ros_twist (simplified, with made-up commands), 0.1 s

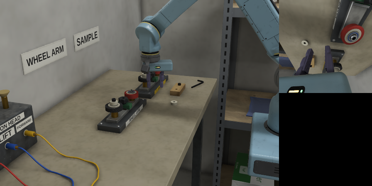R 544 51 937, 1 0 -100, 94 35 1, 34. Camera 190 1119 1337, 33 -87 -36, -94 -34 -3

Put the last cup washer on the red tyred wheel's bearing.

twist: {linear: {x: -0.164, y: -0.085, z: -0.137}, angular: {x: 0.00, y: 0.00, z: 0.00}}
gripper: {position: 0.034}
